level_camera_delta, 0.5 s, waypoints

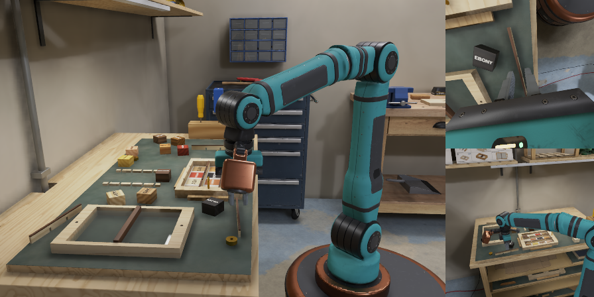R 35 395 855, 0 100 0, 100 0 0, 22. Base. Camera 466, 0 29 96, 100 1 0

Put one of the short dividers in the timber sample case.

R500534501
